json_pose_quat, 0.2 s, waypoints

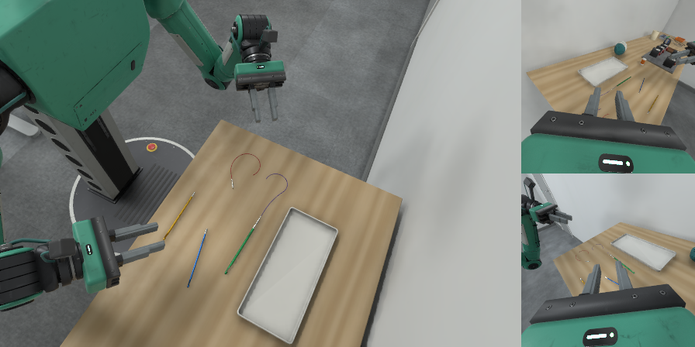R 435 -263 171, 57 75 -35, 80 -60 0, 28. L 494 88 175, 56 -74 -38, -79 -61 2, 28. Camera 655 -363 754, -16 47 -87, 90 44 7
{"right": {"position": [0.435, -0.263, 0.171], "rotation": [0.252, -0.735, -0.367, -0.512], "gripper": 0.028}, "left": {"position": [0.494, 0.088, 0.175], "rotation": [0.253, 0.747, -0.362, 0.498], "gripper": 0.028}}

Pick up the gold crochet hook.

{"right": {"position": [0.408, -0.207, 0.138], "rotation": [0.282, -0.704, -0.487, -0.433]}, "left": {"position": [0.479, 0.037, 0.141], "rotation": [0.231, 0.770, -0.375, 0.462]}}
